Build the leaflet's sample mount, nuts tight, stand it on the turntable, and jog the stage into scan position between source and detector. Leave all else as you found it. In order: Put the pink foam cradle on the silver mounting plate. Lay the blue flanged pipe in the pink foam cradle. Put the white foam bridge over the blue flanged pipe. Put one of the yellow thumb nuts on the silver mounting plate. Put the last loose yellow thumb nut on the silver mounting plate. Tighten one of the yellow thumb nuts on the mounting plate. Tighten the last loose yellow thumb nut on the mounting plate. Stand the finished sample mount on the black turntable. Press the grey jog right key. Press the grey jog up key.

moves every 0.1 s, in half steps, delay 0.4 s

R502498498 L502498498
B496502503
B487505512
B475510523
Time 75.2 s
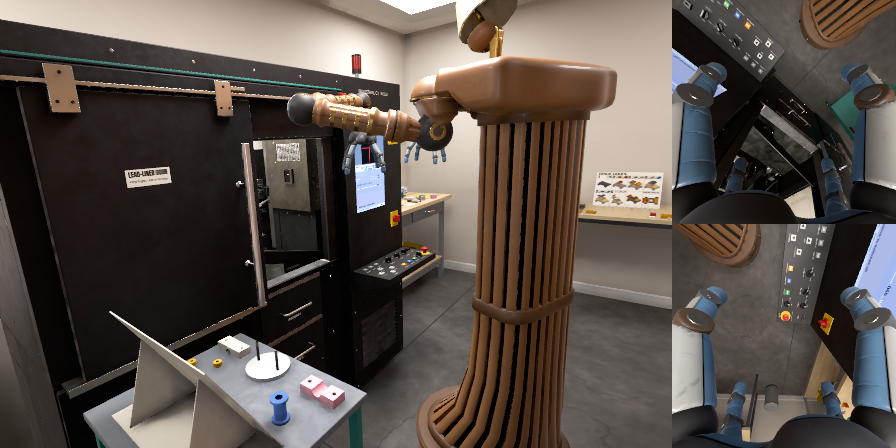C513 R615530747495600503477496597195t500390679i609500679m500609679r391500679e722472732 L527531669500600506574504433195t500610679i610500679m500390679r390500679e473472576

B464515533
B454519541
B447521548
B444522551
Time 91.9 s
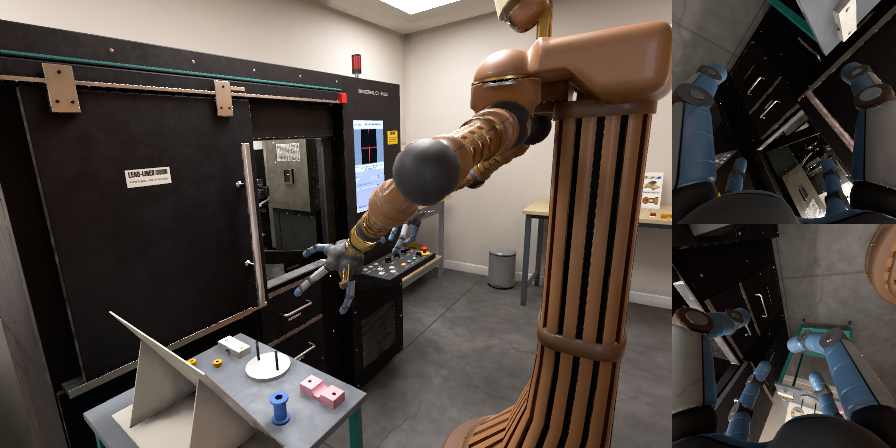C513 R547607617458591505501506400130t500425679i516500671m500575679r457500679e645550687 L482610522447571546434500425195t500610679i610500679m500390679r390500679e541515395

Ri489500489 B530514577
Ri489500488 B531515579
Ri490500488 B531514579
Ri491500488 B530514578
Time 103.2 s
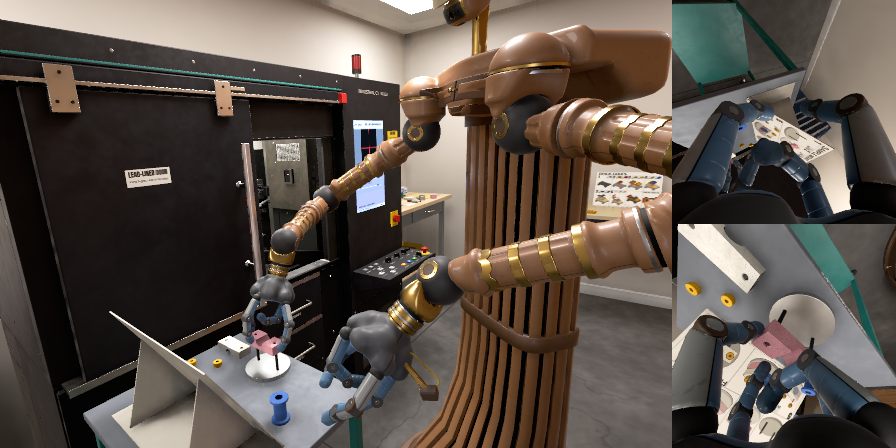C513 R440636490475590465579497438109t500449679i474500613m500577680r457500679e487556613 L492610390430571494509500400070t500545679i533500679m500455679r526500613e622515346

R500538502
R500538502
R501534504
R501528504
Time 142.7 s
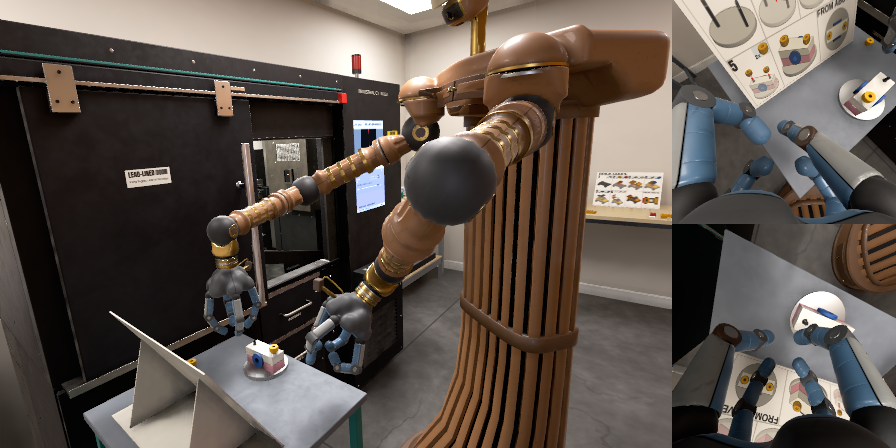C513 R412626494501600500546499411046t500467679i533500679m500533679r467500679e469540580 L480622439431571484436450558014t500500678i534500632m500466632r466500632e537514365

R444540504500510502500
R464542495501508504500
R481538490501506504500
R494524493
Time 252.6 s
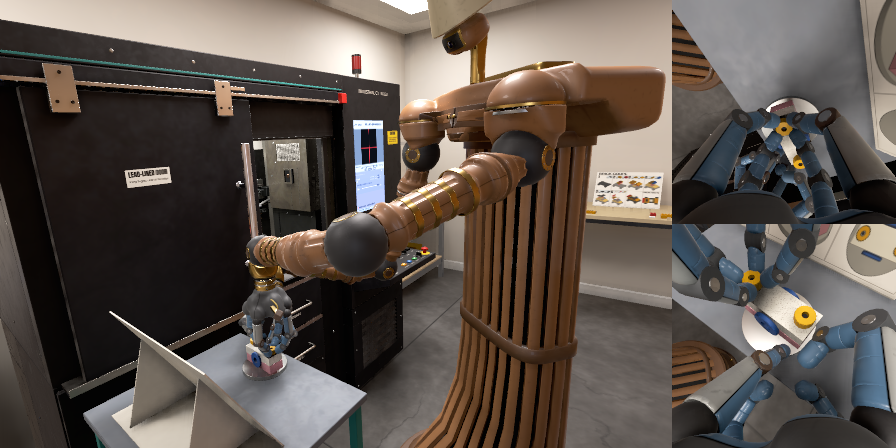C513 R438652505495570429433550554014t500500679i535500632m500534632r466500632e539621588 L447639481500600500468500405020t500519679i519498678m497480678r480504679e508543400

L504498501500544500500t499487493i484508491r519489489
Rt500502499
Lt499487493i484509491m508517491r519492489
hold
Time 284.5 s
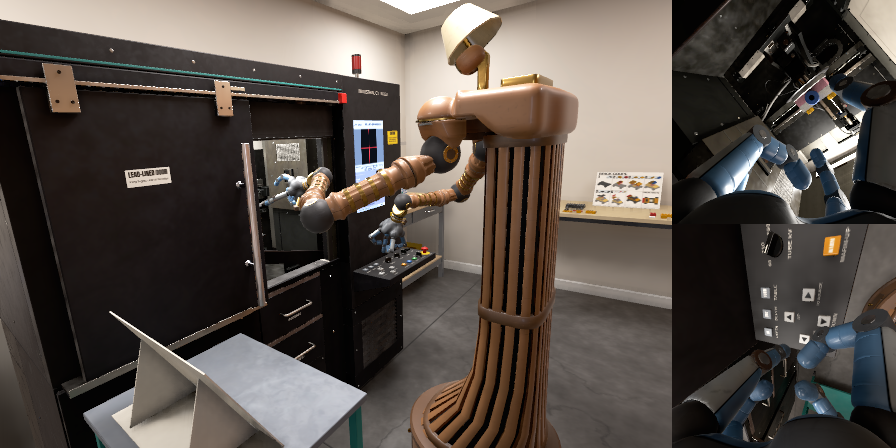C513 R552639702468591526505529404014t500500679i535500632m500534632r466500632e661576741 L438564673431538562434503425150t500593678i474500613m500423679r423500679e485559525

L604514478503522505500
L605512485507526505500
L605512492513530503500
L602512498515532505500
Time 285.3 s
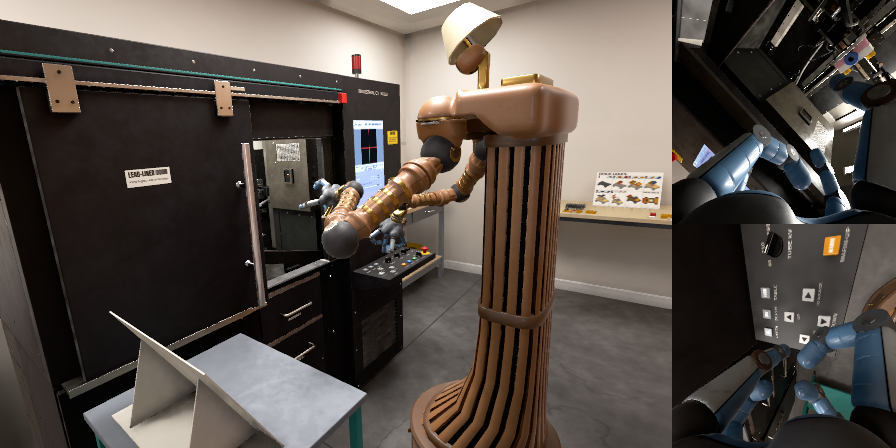C513 R552639702468591526505529404014t500500679i535500632m500534632r466500632e661576741 L484570663455524586412502453150t500593678i474500613m500423679r423500679e504573501

R543542546497500497500 L597508522517536504500
R537544537 L597508524517536504500
R525540523498498498500 L595510522517534504500
R515536513 L591508521517534504500
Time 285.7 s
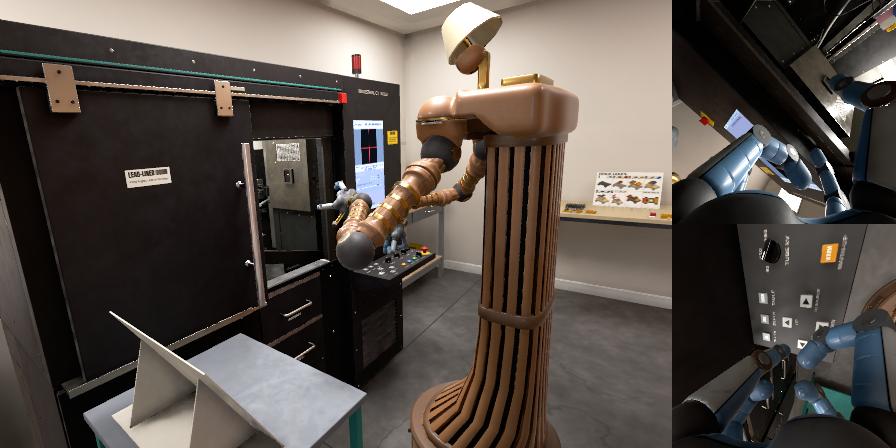C513 R556643707469592525505528404014t500500679i535500632m500534632r466500632e669574742 L503571665474513596404504473150t500593678i474500613m500423679r423500679e513578495

R510536508 L584508521515532503500
R507534505 L569508516511526502500
R504530499 L549504510509518502500
R502518498 L529500504506510501500
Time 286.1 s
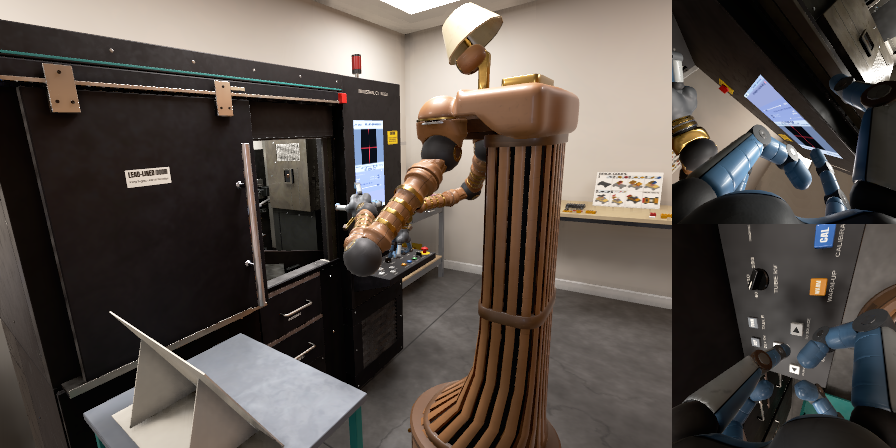C513 R563653714471593524506526404014t500500679i535500632m500534632r466500632e676573742 L524573671498499600400502498150t500593678i474500613m500423679r423500679e515583498

R502508498 L515500501502506500500
L506500499
hold
hold
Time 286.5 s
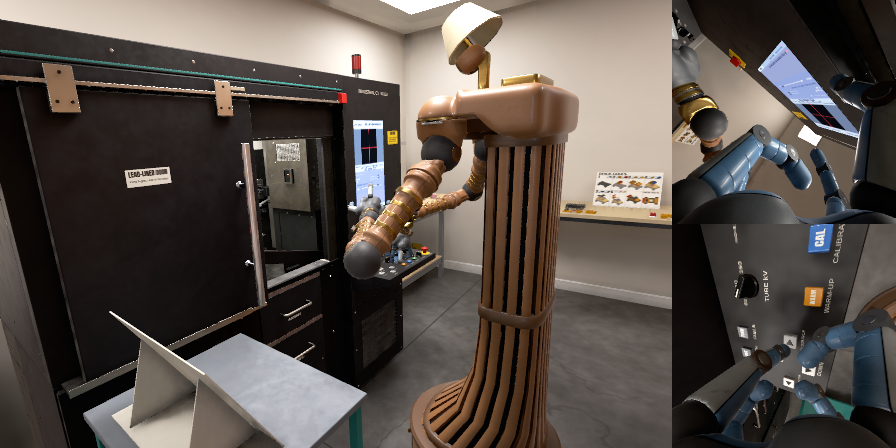C513 R564660715471593523507526404014t500500679i535500632m500534632r466500632e677575740 L538573674514491599401500514150t500593678i474500613m500423679r423500679e515586501

hold
R502514502
R502526502e500516490
R502520500
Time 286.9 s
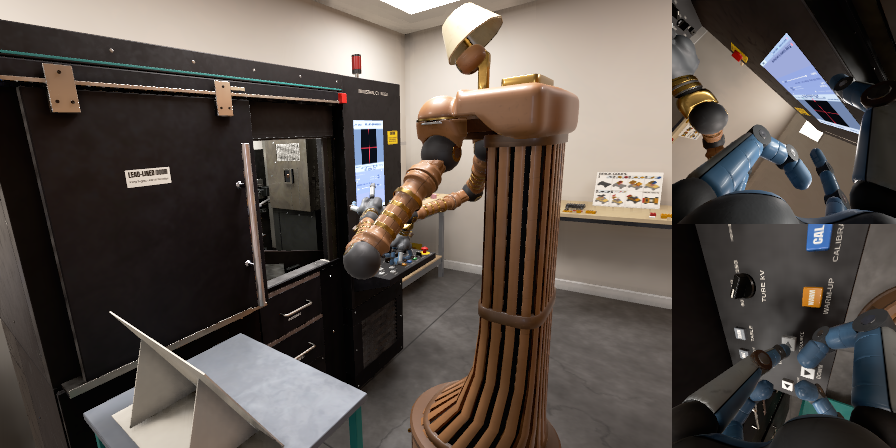C513 R564661714471593523507526404014t500500679i535500632m500534632r466500632e677575740 L539574674516491598401500516150t500593678i474500613m500423679r423500679e514585502

hold
hold
hold
hold
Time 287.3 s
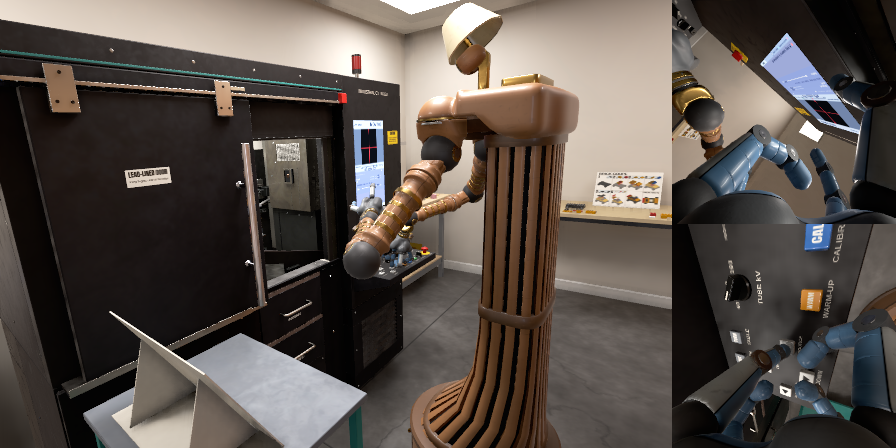C513 R564664715471593524507527404014t500500678i535500632m500534632r466500632e678577739 L539574674516491598401500516150t500593678i474500613m500423679r423500679e514585502

Rt500499501
hold
hold
hold
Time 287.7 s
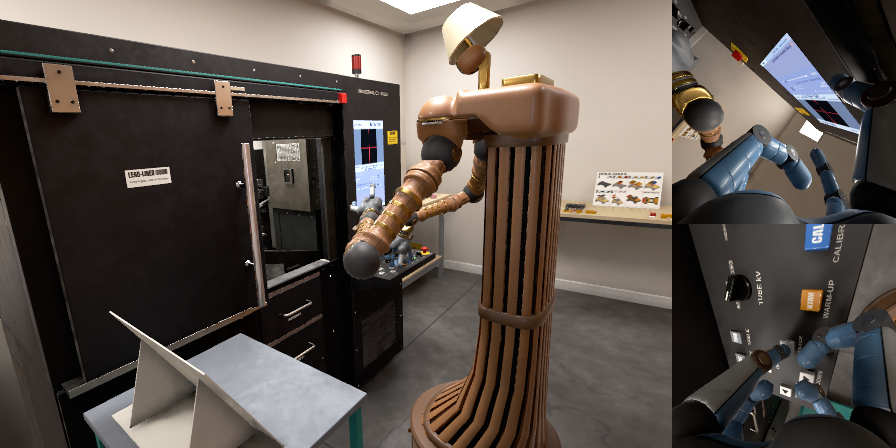C513 R564664715471593524507527404014t500500678i535500632m500534632r466500632e678577739 L539574674516491598401500516150t500593678i474500613m500423679r423500679e514585502

hold
hold
hold
Rt500498501
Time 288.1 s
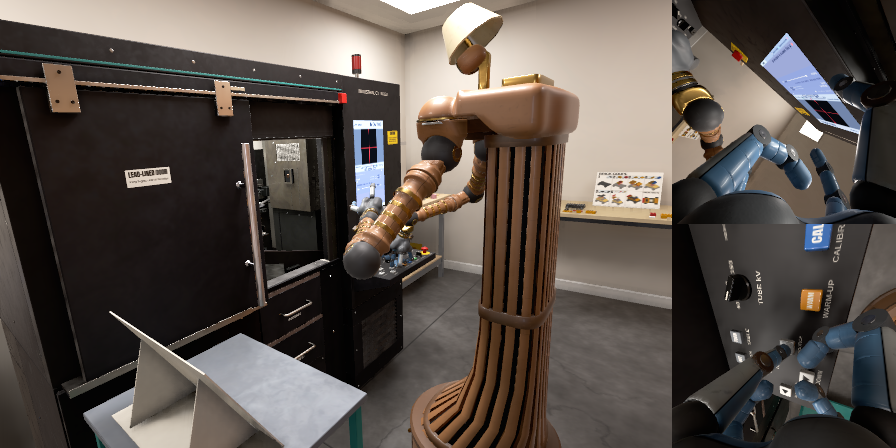C513 R564664715471593524507527404014t500501679i535500632m500534632r466500632e678577739 L539574674516491598401500516150t500593678i474500613m500423679r423500679e514585502

hold
hold
hold
R500506500
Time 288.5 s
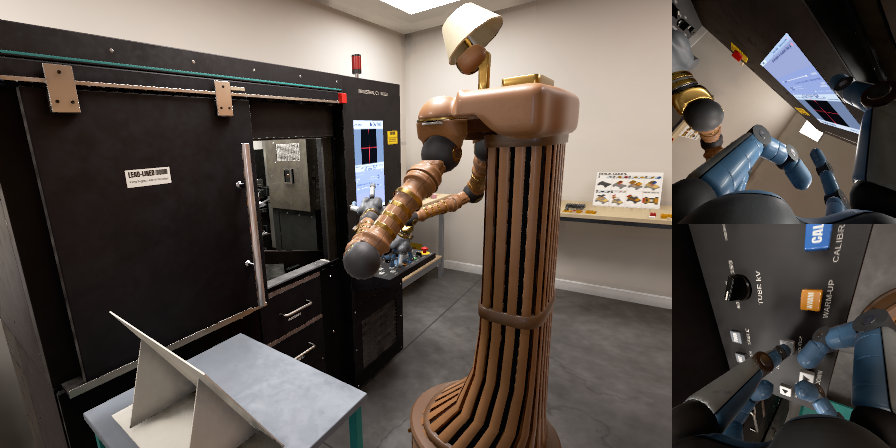C513 R564664715471593524507527404014t500501679i535500632m500534632r466500632e678577739 L539574674516491598401500516150t500593678i474500613m500423679r423500679e514585502

hold
hold
Rt500497501
hold
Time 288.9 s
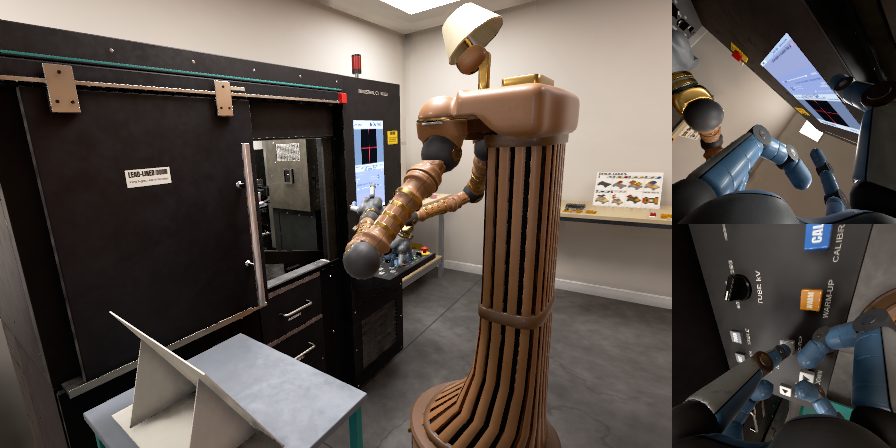C513 R564664715471593524507527404014t500501679i535500632m500534632r466500632e678577739 L539574674516491598401500516150t500593678i474500613m500423679r423500679e514585502

hold
hold
hold
hold
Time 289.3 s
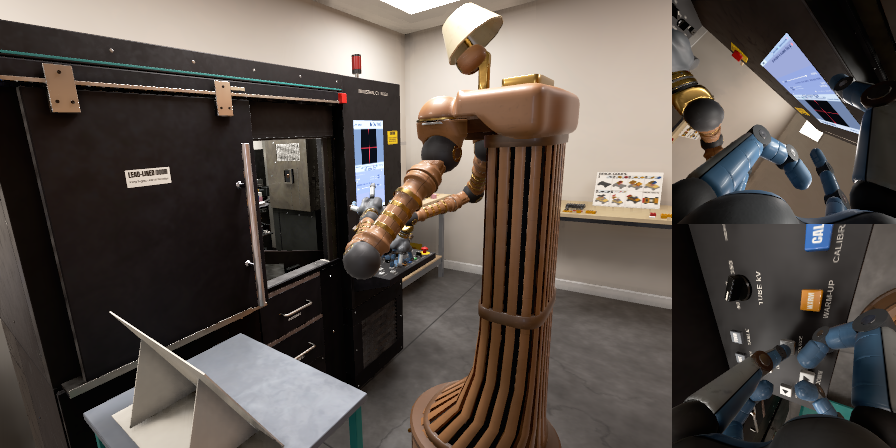C513 R564664715471593524507527404014t500500678i535500632m500534632r466500632e678577739 L539574674516491598401500516150t500593678i474500613m500423679r423500679e514585502

hold
hold
hold
hold
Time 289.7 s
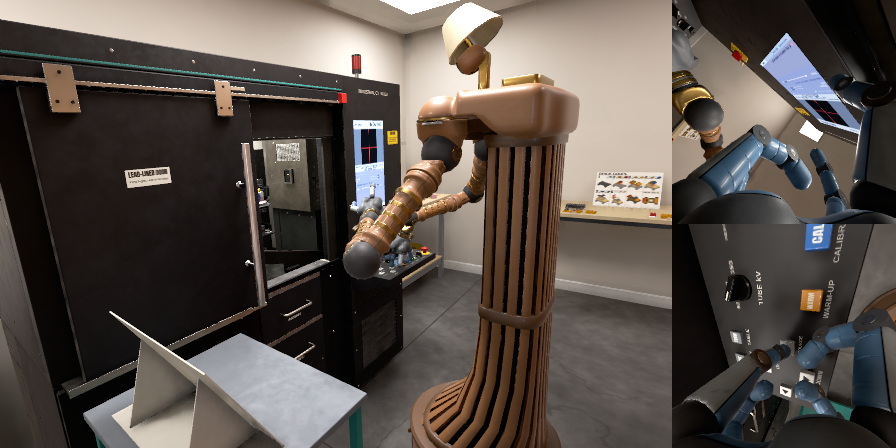C513 R564664715471593524507527404014t500500678i535500632m500534632r466500632e678577739 L539574674516491598401500516150t500593678i474500613m500423679r423500679e514585502

hold
Rt500498502
hold
Rt500497502
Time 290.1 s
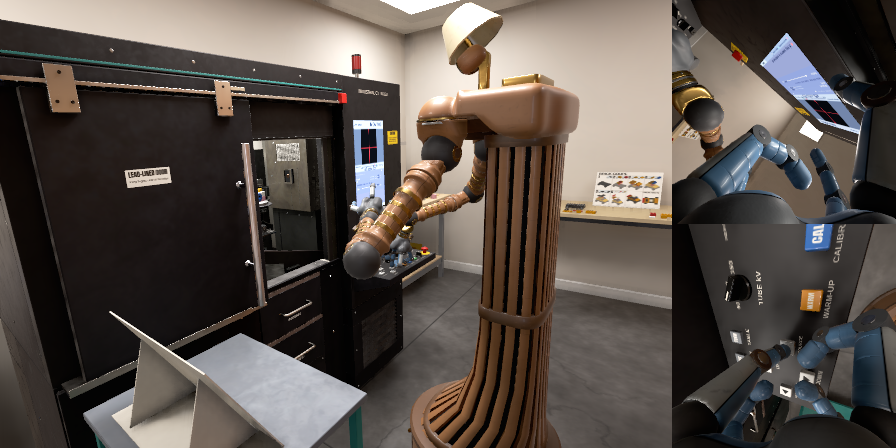C513 R564664715471593524507527404014t500500678i535500632m500534632r466500632e678577739 L539574674516491598401500516150t500593678i474500613m500423679r423500679e514585502

hold
hold
Rt500496502
hold
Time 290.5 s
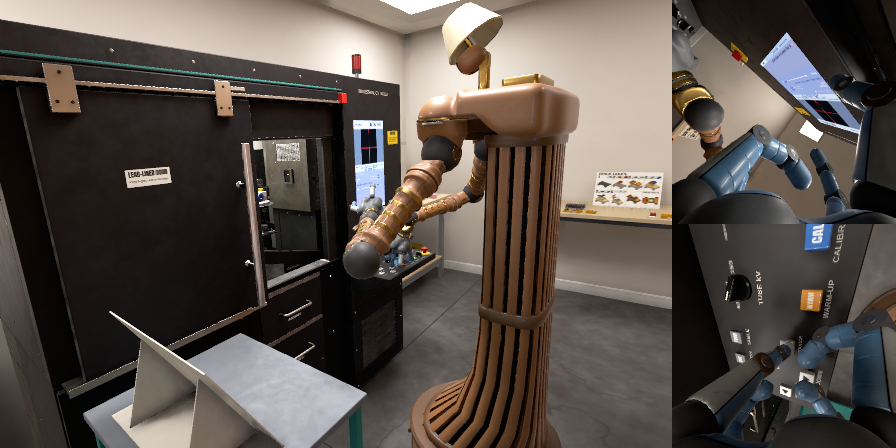C513 R564664715471593524507527404013t500501679i535500632m500534632r466500632e678577739 L539574674516491598401500516150t500593678i474500613m500423679r423500679e514585502

R500504498
R500494500t500495502
R500486500
R502486500
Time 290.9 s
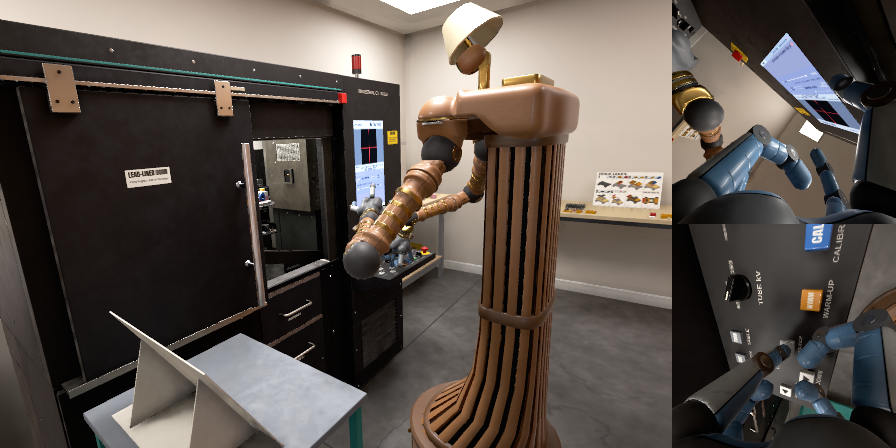C513 R564664715471593524507527404014t500501679i535500632m500534632r466500632e678577739 L539574674516491598401500516150t500593678i474500613m500423679r423500679e514585502

R502490498t500501499
Rt500503498
R502498498t500503499
hold
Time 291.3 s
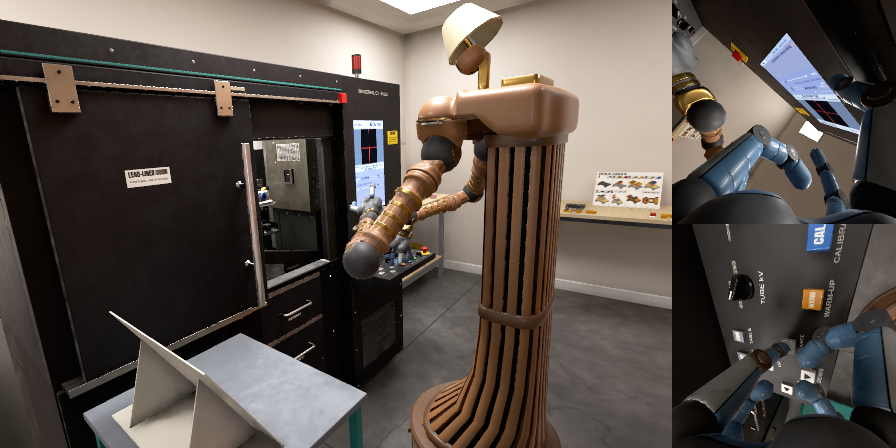C513 R564662715471593523507526404018t500496681i535500632m500534632r466500632e678576740 L539574674516491598401501516150t500593678i474500613m500423679r423500679e514585502

Rt500501500
R500498498
R491488496
R476478493
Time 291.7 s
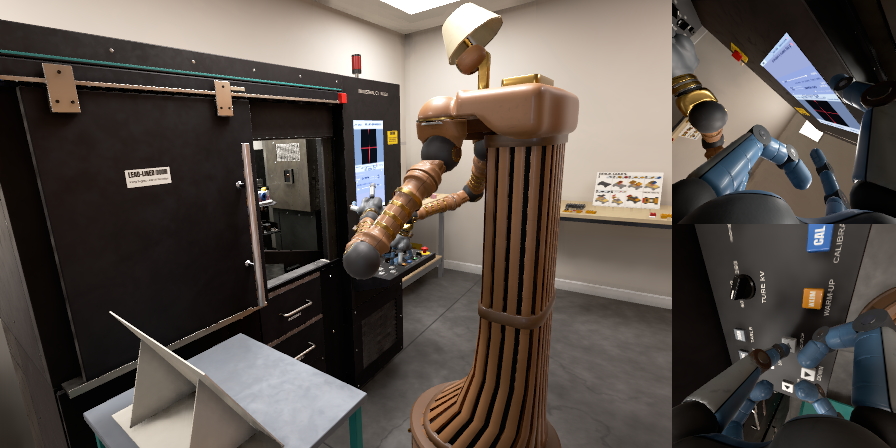C513 R564662715471593523507526404015t500499679i535500632m500534632r466500632e678576740 L539574674516491598401500516150t500593678i474500613m500423679r423500679e514585502

R455482489
R441492484
R446500485
R459502489
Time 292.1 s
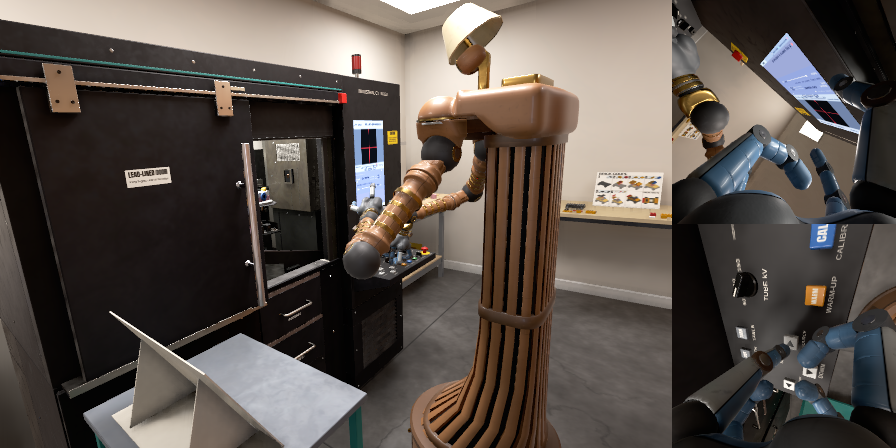C513 R561659714471593523507526404015t500500679i535500632m500534632r466500632e675576740 L539574674516491598401500516150t500593678i474500613m500423679r423500679e514585502

R478510493
R493520497
R500526500
R500526500
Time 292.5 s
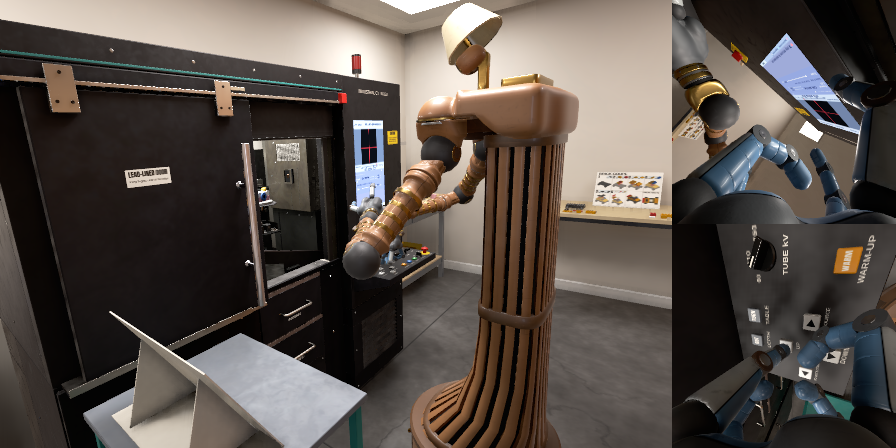C513 R549659712471593523507526404015t500500679i535500632m500534632r466500632e663579740 L538574674516491598401501516150t500593678i474500613m500423679r423500679e514585502

R500516500 L502500500
hold
hold
hold
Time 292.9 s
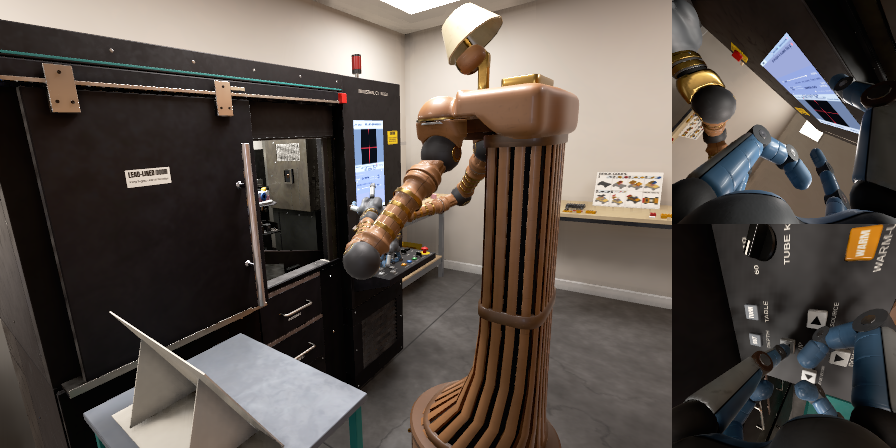C513 R548664712471593524506527404014t500500679i535500632m500534632r466500632e661581738 L539574674516491598401500516150t500593678i474500613m500423679r423500679e514585502

hold
hold
hold
hold
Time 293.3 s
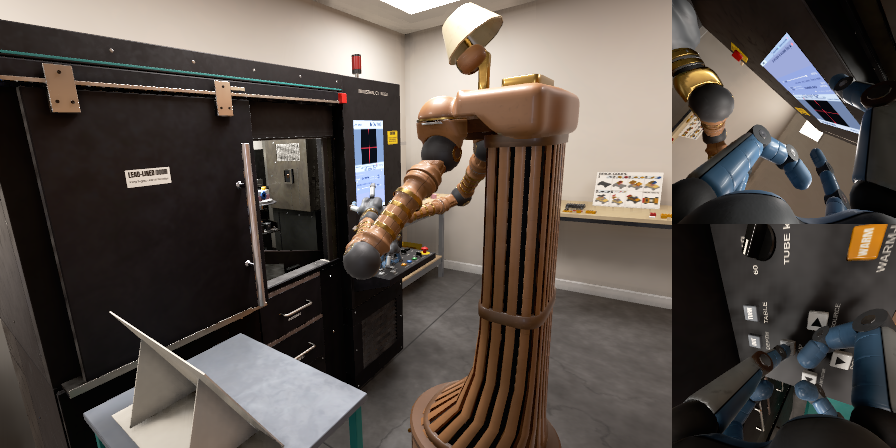C513 R548664712471593524506527404014t500500679i535500632m500534632r466500632e661581738 L539574674516491598401500516150t500593678i474500613m500423679r423500679e514585502

hold
Rt500499500
hold
hold
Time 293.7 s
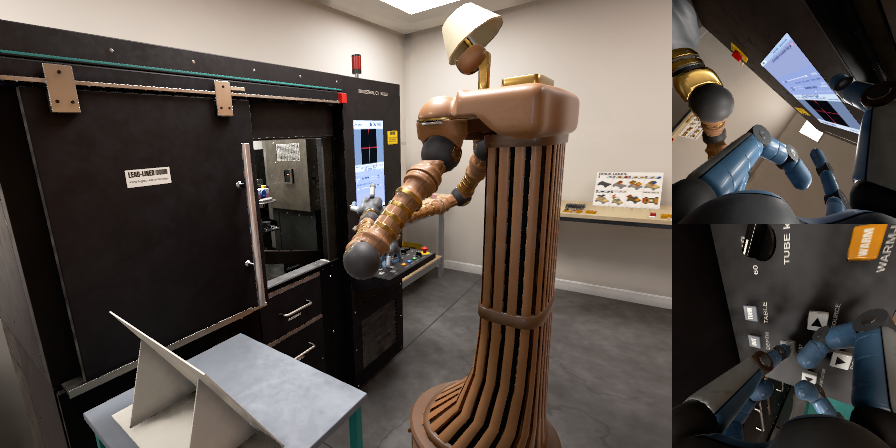C513 R548664712471593524506527404014t500500679i535500632m500534632r466500632e661581738 L539574674516491598401500516150t500593678i474500613m500423679r423500679e514585502

hold
hold
hold
hold
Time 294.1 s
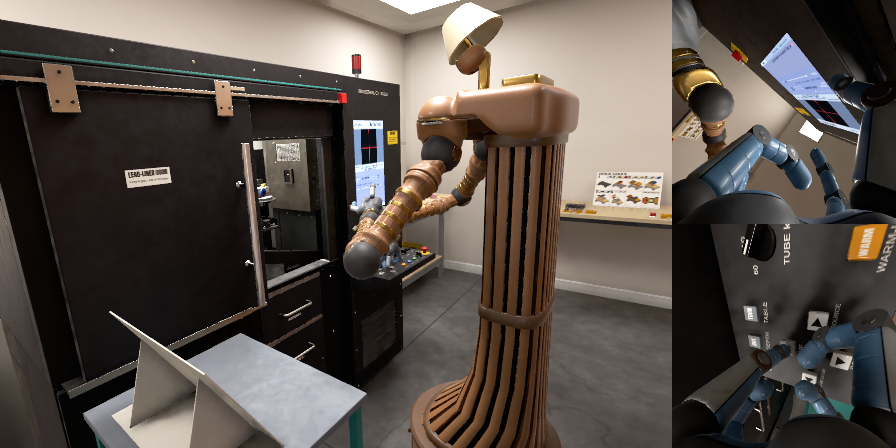C513 R548664712471593524506527404014t500500678i535500632m500534632r466500632e661581738 L539574674516491598401500516150t500593678i474500613m500423679r423500679e514585502

hold
hold
hold
hold
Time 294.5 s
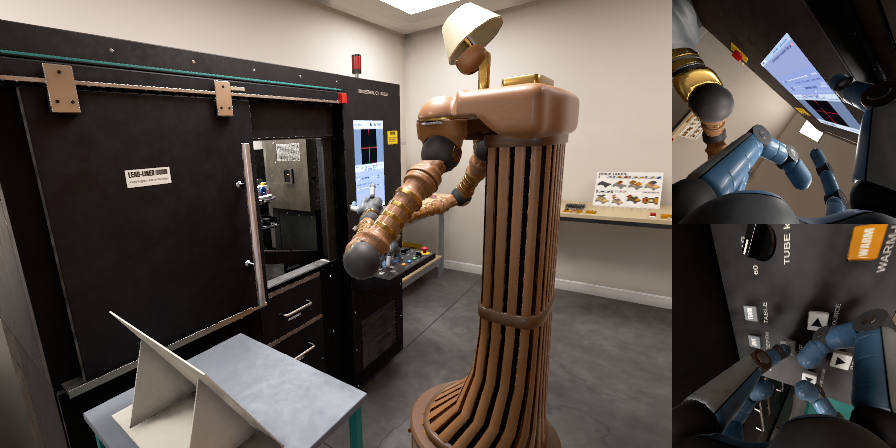C513 R548664712471593524506527404014t500500678i535500632m500534632r466500632e661581738 L539574674516491598401500516150t500593678i474500613m500423679r423500679e514585502

hold
hold
Rt500500501
hold
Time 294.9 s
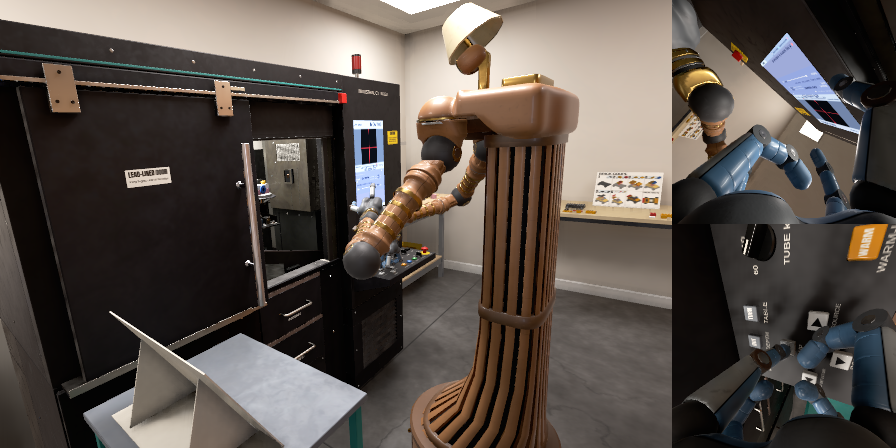C513 R548664712471593524506527404014t500500678i535500632m500534632r466500632e661581738 L539574674516491598401500516150t500593678i474500613m500423679r423500679e514585502

Rt500499501
Rt500501500
Rt500501499
hold
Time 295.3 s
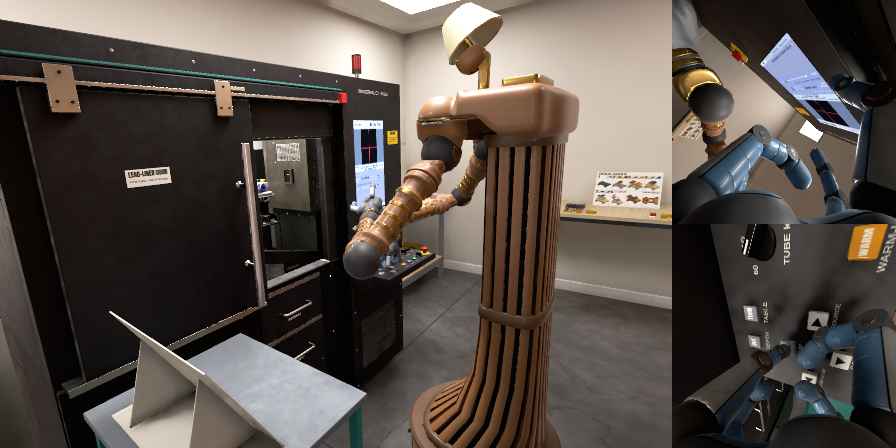C513 R548664712471593524506527404013t500501679i535500632m500534632r466500632e661581738 L539574674516491598401500516150t500593678i474500613m500423679r423500679e514585502

hold
Rt500498501
R503506495
Rt500497501
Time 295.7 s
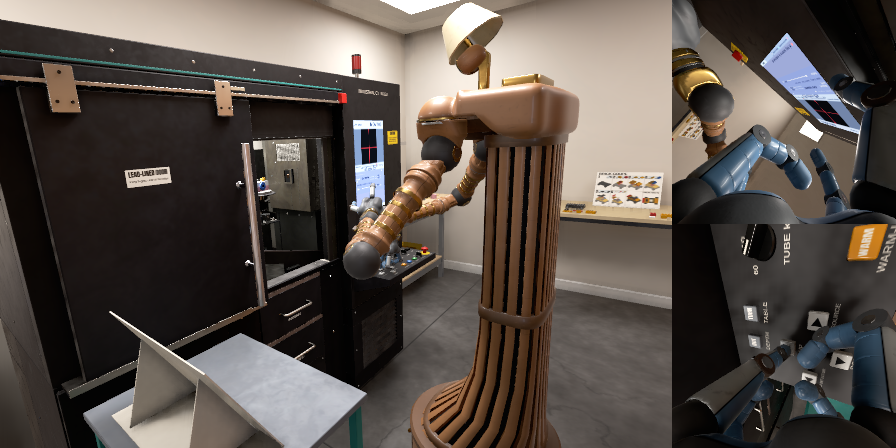C513 R548664712471593524506527404013t500501678i535500632m500534632r466500632e661581738 L539574674516491598401500516150t500593678i474500613m500423679r423500679e514585502

hold
hold
hold
Rt500499501
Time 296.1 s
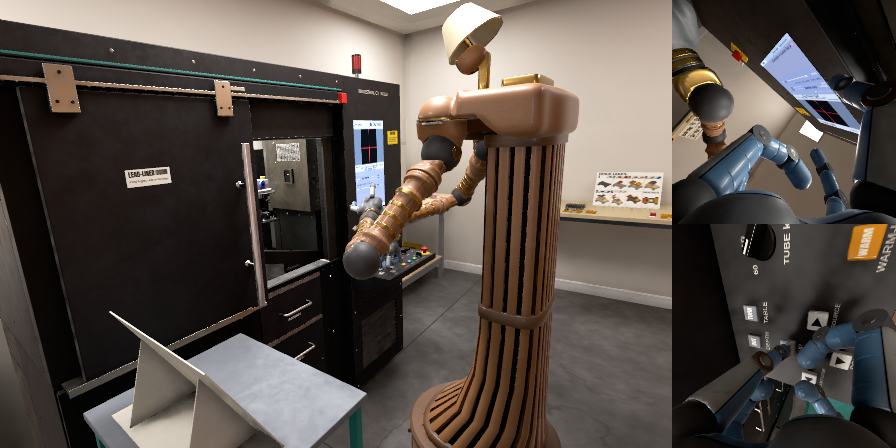C513 R548664711471593524506527404015t500500679i535500632m500534632r466500632e662581738 L539574674516491598401500516150t500593678i474500613m500423679r423500679e514585502

Rt500500501
hold
hold
R502504500t500500499
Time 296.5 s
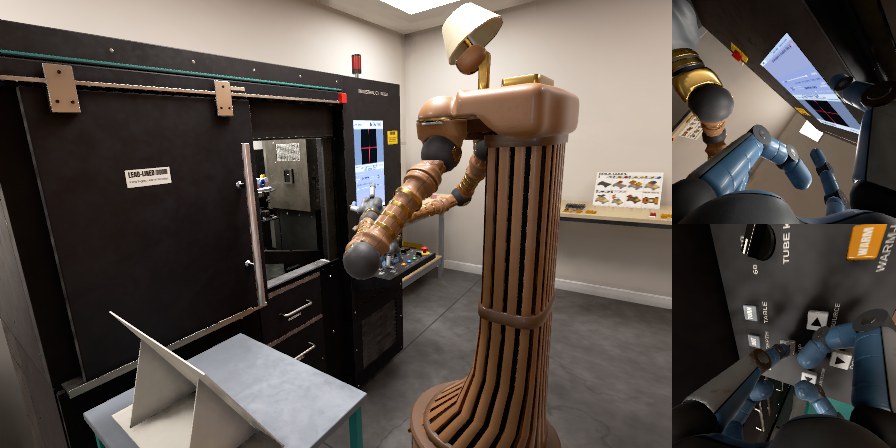C513 R548664711471593524506527404015t500499679i535500632m500534632r466500632e662581738 L539574674516491598401500516150t500593678i474500613m500423679r423500679e514585502

R502496500t500501499
R502486498t500499500
R502484498
R502490500
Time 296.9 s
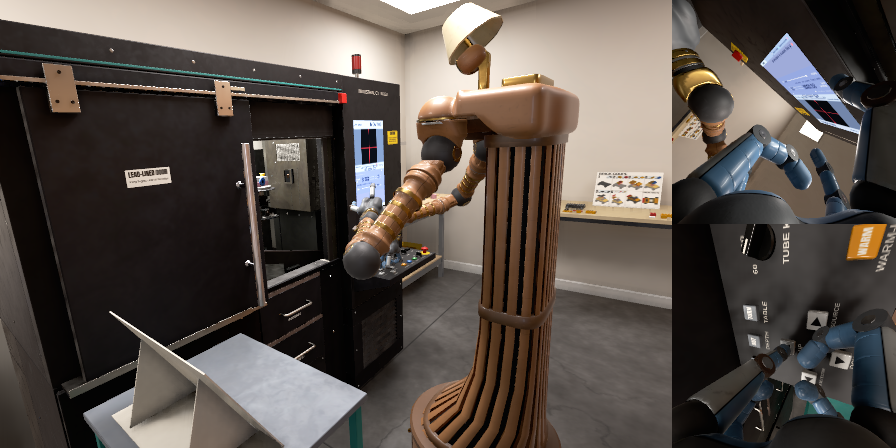C513 R548664712471593524506527404014t500500679i535500632m500534632r466500632e662581738 L539574674516491598401501516150t500593678i474500613m500423679r423500679e514585502

hold
hold
Rt500501500
hold
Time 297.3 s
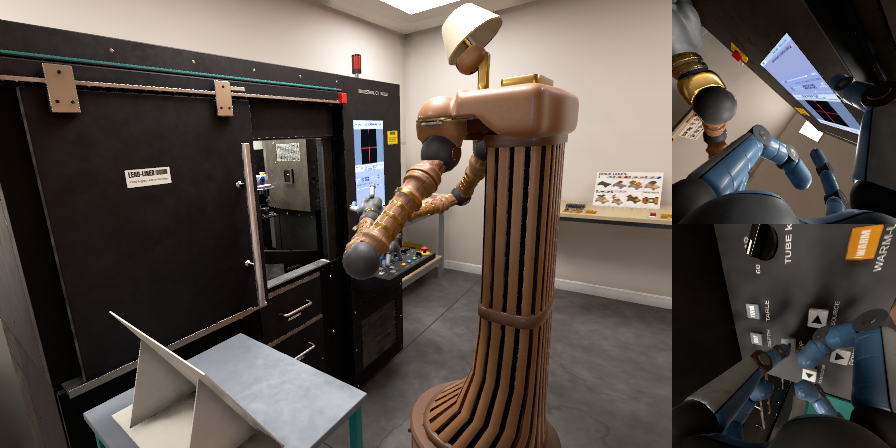C513 R548662711471593523507526404015t500499679i535500632m500534632r466500632e661580739 L539574674516491598401501516150t500593678i474500613m500423679r423500679e514585502

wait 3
R502498500
hold
hold
R502480500
R504460499
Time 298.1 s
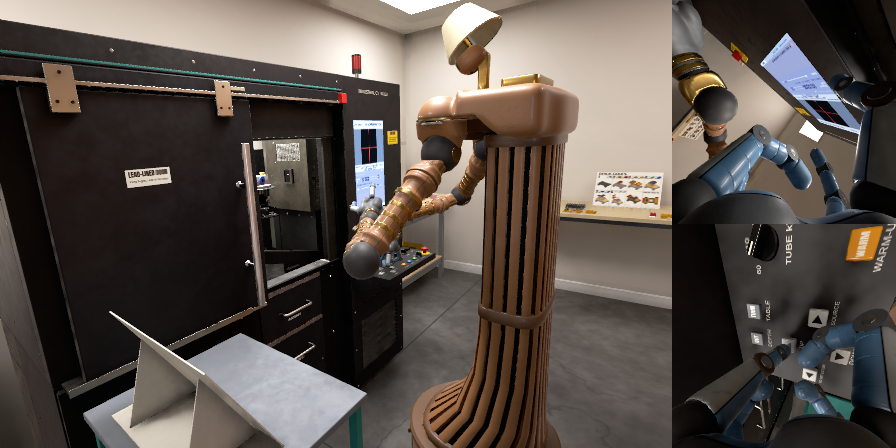C513 R548662711471593523507526404014t500500679i535500632m500534632r466500632e662580739 L539574674516491598401501516150t500593678i474500613m500423679r423500679e514585502

R509442494
R517434486e504486509
R526434478
R531442475
R528456478
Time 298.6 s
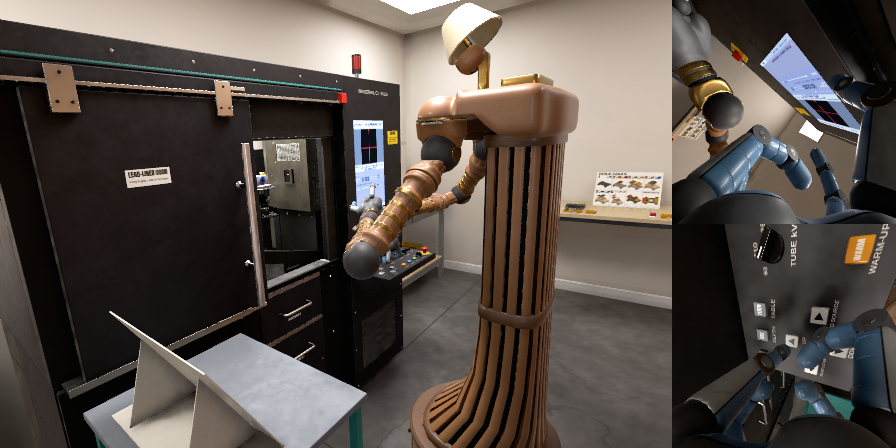C513 R549652711471593523507526404014t500500679i535500632m500534632r466500632e662577741 L539574674516491598401501516150t500593678i474500613m500423679r423500679e514585502

R521470483
R512484491
R505492497
hold
